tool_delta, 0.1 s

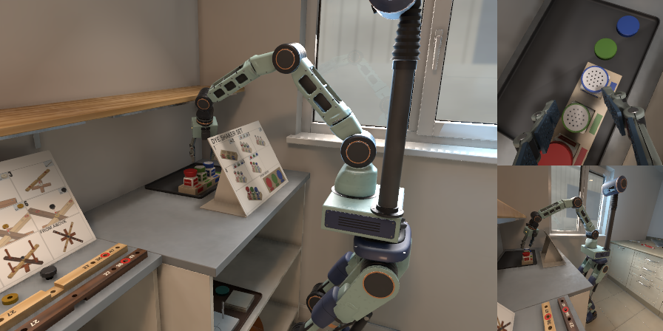R -188 399 1496, -12 89 45, 97 0 26, 66. Base. Camera 534, 0 28 96, 100 -1 0

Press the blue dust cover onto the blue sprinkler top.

R534534527496503508503 B500500500
